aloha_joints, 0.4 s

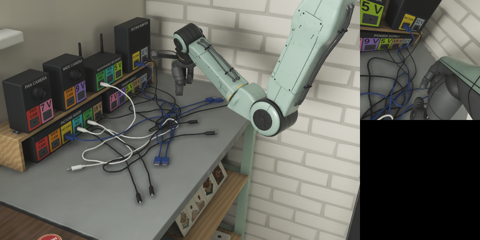R joints 19 10 109 -25 -90 37, 559 -239 97, 1 -1 -100, 47 -88 1, 10, tips 22 36 128, 24 77 131, 7 52 90, -13 48 80. Torso joints 693. Base. Camera -47 1004 707, 39 -80 -46, -90 -45 2
[0.327, 0.176, 1.899, -0.431, -1.563, 0.649, 0.09, 0.022, 0.036, 0.128, 0.024, 0.077, 0.131, 0.007, 0.052, 0.090, -0.013, 0.048, 0.080, 0.693, 0.000, 0.000, 0.000]

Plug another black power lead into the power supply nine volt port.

[0.294, 0.033, 1.980, -0.474, -1.502, 0.313, 0.09, 0.022, 0.036, 0.128, 0.024, 0.078, 0.131, 0.007, 0.052, 0.090, -0.013, 0.049, 0.079, 0.693, 0.000, 0.000, 0.000]
